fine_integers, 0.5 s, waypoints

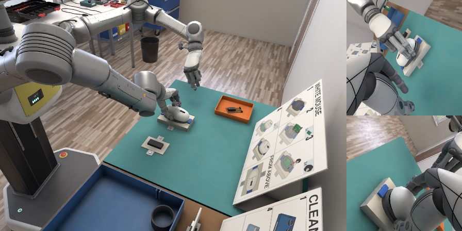R 636 94 44, 39 -1 -92, 13 99 4, 56, tips 15 28 133, 25 105 134, 8 96 137, -11 46 60. L 698 267 88, 40 -12 -91, 20 98 -4, 8, tips 16 -33 135, 17 -68 136, 7 -47 80, -11 -43 71. Base. Camera 782 -653 661, -15 76 -64, 97 23 5
63627,9365,4359,1847,27363,258,5601,1496,2792,13287,2456,10475,13435,843,9550,13737,-1110,4642,6034,69807,26652,8786,2570,27007,-1169,805,1561,-3305,13486,1689,-6790,13569,664,-4672,8007,-1072,-4311,7091,0,0,0

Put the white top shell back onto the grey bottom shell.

63627,9365,3959,1896,27755,428,4074,1767,4236,12894,2455,10497,13431,819,7917,13522,-1063,4664,6016,69818,26673,8819,2570,27002,-1175,917,1563,-3235,13488,1633,-6815,13571,653,-4678,8024,-1075,-4377,7049,0,4,-3
